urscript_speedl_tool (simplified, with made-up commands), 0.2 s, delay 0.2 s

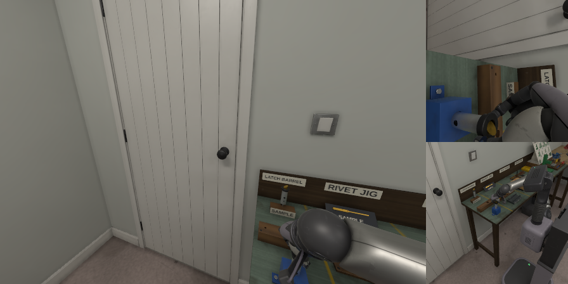R 214 374 265, 40 92 -1, -18 9 98, 16, tips 13 18 105, 13 56 106, 5 37 57, -8 35 50. Base. Camera 488, 0 28 96, 100 0 0

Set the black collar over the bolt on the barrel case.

speedl(in_tool([0.000, 0.000, 0.003, 0.00, 0.00, 0.00]), a=5)
rq_move(253)
set_thumb([0.000, 0.000, 0.000])
set_index([0.000, 0.000, 0.000])
set_middle([0.000, 0.000, 0.000])
set_ring([0.000, 0.000, 0.000])
set_base([0.000, 0.000, 0.00])
